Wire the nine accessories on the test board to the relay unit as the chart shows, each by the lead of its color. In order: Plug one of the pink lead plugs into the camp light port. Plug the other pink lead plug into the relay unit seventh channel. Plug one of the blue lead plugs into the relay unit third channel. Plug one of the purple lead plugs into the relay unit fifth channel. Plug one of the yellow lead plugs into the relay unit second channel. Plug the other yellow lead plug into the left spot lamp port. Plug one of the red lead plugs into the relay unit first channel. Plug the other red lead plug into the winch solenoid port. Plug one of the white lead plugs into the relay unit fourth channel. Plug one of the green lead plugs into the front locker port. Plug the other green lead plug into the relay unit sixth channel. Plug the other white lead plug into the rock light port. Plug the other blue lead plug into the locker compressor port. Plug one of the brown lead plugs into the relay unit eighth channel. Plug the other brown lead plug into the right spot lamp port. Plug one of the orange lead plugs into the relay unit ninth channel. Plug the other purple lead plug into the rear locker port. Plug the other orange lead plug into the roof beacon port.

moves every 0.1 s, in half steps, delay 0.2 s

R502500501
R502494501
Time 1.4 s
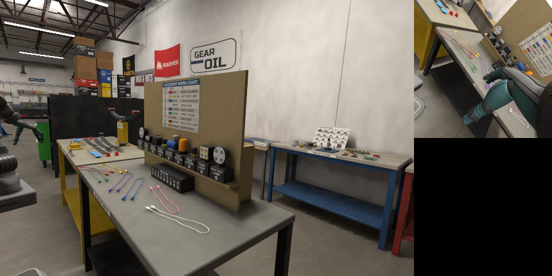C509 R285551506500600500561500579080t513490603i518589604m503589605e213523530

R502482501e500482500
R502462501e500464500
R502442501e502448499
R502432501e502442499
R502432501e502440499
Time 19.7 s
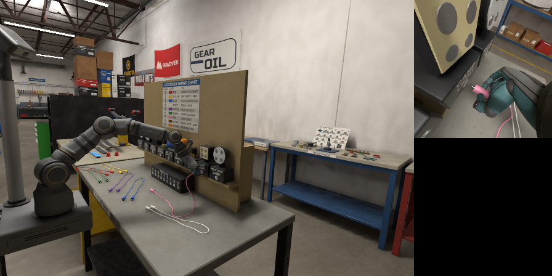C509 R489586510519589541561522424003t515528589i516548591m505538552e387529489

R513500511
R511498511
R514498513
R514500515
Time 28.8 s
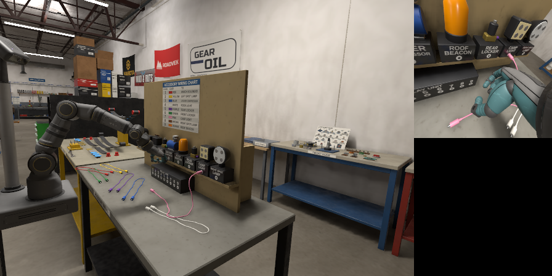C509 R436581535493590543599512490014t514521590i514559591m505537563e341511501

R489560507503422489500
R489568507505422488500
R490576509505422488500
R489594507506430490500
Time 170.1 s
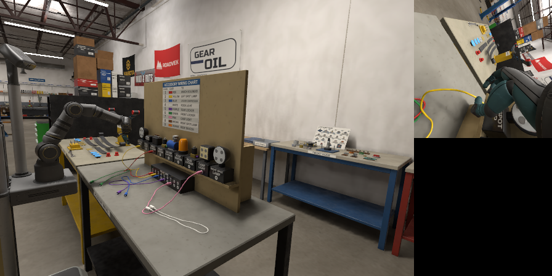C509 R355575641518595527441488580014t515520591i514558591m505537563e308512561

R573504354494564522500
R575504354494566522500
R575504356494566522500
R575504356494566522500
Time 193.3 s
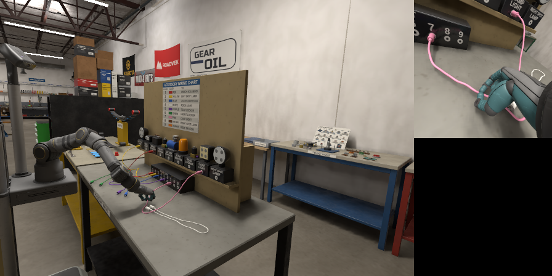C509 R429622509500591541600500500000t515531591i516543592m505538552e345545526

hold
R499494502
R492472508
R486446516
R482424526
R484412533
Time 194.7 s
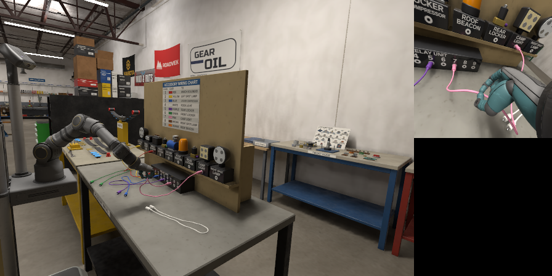C509 R424596525495591540599499514000t515531591i516543592m505538552e337528534

R463532564501448502500i502491494
R464548557501448502500t501510495e518524506
R466568544500454500500e522532504
R471582532500462500500
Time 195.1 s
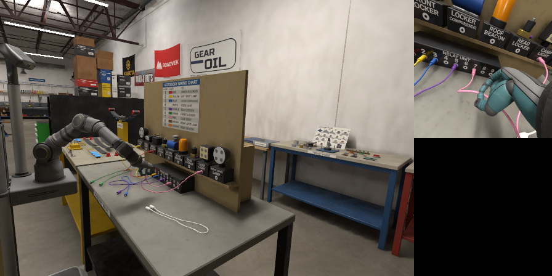C509 R419599534484591537592500539000t515531591i516543592m505538552e337529535

R476594519500470500500
R480598511500476500500
R483594507500480500500
R486584504500484500500
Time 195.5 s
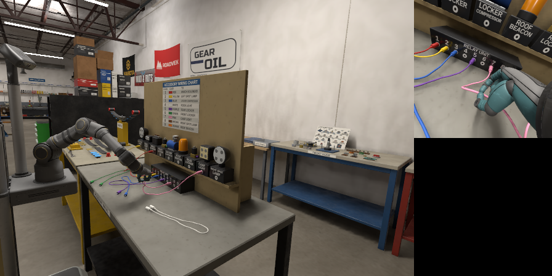C509 R415610538478591534584500554000t515531591i516543592m505538552e340534535

R490560503
hold
hold
R500504500
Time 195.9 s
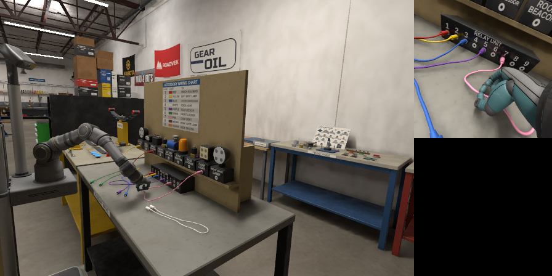C509 R413622539475591532580500560000t515531591i516543592m505538552e344540534

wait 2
R500502500
Rt501504497i501498497m500500502
R500482500t499492501i498512500m500499506
R500458500t499495500i499507500m500499508
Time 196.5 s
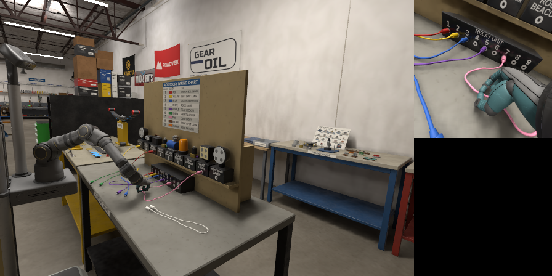C509 R413623539475591532579500561000t515530591i516543592m505538552e344542533

R497436497t500495500i498509500m500500506
R492422492t500494500i499509500m500500502
R480412480m500500502
R469404469m500500502
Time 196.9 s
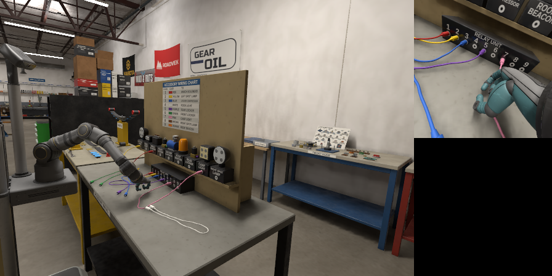C509 R413619539475591532579500561005t514526591i515551592m505537559e343539534

R463398462t500498500
R460400459m500500502
R465410462m500500501
R471426468e473468499
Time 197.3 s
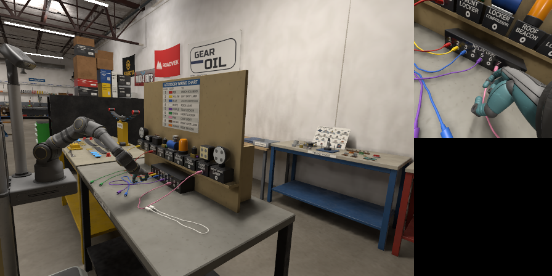C509 R409606535476592532579500561014t514521591i514558591m505537561e338531533

R480452479
hold
hold
hold
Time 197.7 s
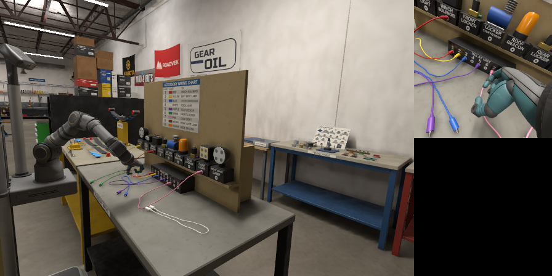C509 R404593529476591532579500561014t514521591i514559591m505537562e333525533

hold
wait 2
B500493500
B500480500
B500464500
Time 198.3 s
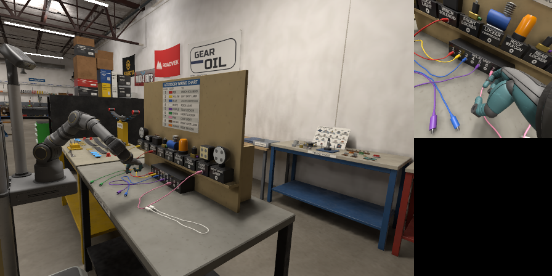C509 R404593529475591532579500561014t514521591i514559591m505537562e333525532

R505502495 B499451500
B499441500
B499436500
B500434500
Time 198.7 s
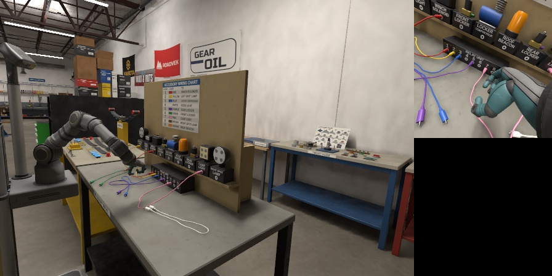C509 R412593520475591532579500561014t514521591i514559591m505537562e341525523

B500437500
B499444500
B499456500
B499469500
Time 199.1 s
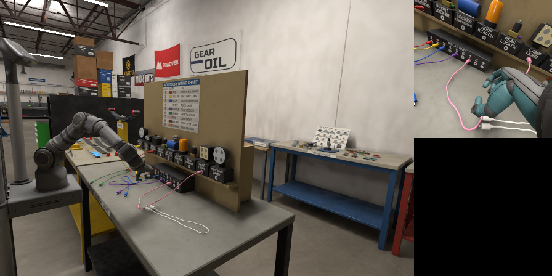C509 R428593500475591532579500561014t514521591i514559591m505537562e357524504

B500485500
hold
hold
hold
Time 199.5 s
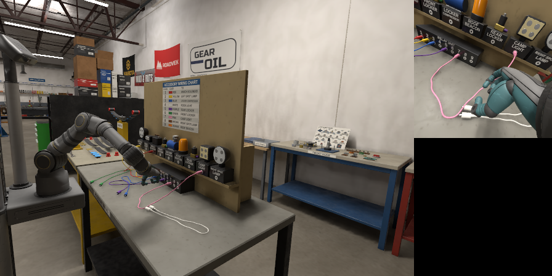C509 R437593489475591532579500561014t514521591i514559591m505537562e366524493

hold
hold
hold
R521518501500484500500
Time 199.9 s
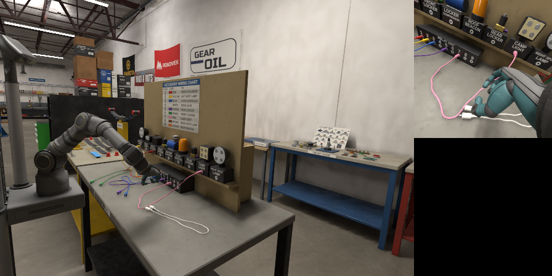C509 R437593489475591532579500561014t514521591i514559591m505537562e366524493

R539540500500470500500
R549576499500460500500
R549602499500462500500
R533606499500472500500
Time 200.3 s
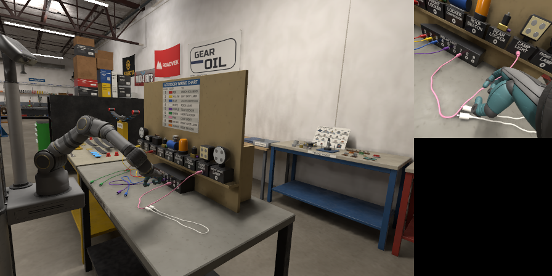C509 R439595489473591530574500567014t514521591i514559591m505537562e368528492

R521594501500482500500
R508564500
hold
hold
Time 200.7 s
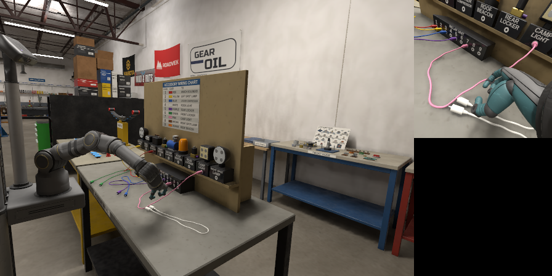C509 R445610489468591526563501577014t514521591i514559591m505537562e377544487

hold
R501502502
hold
hold
hold
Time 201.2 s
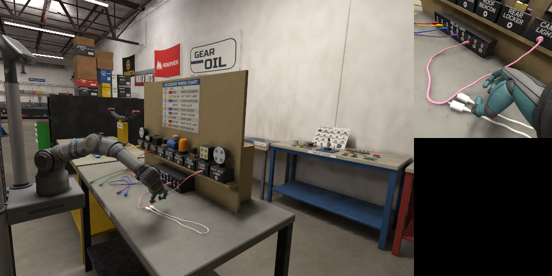C509 R445613489468591525563500578014t514521591i514559591m505537562e378547486

R503522497500494500500t500505500i500495500
R506542492500490500500
R506554492500488500500i500495500
R504552493t500502499i500497499m500500499
R503544497499494498500t500498500i500499500m500499500
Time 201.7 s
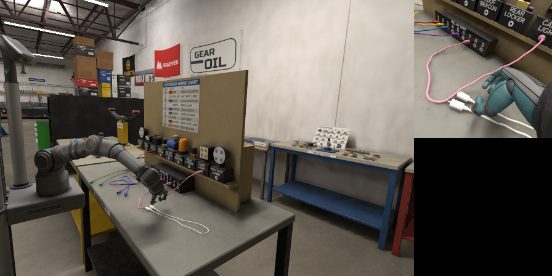C509 R445615489468591525561500579010t514524591i514555592m505537562e379550486

R501538498t500495500i500504500m500499500
R497528497m500500501
R495516495500500500500t500498500
R492506494t500496500i499505500
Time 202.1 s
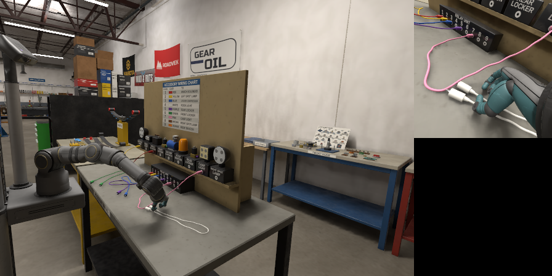C509 R446623488467591523558500582008t514524590i515554591m505536562e380557484

R490502494i499503500
R486502502
R482502511t500499501i500499500
R479500520t500503500i501496499m500500499
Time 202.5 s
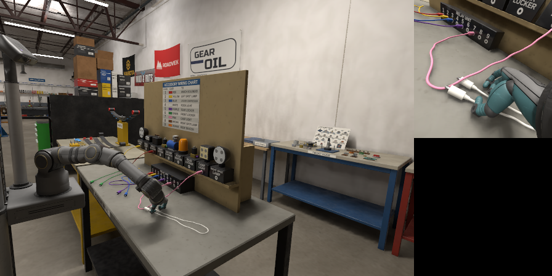C509 R445625487467591523558500582015t514520590i514560592m505537563e380557483

R476500525t500501501i500498500
R476500527t500504500i501496499
R476502525t500500501i500501501
R479502520t500499501i500501500e496474522
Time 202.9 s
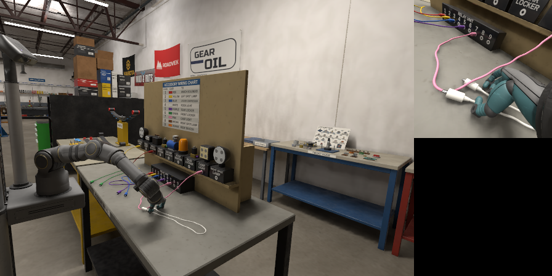C509 R442625489467591523558500582013t514521590i514557591m505537562e380553485

R482502517
Rt500498501
Rt500498501
Rt500498501
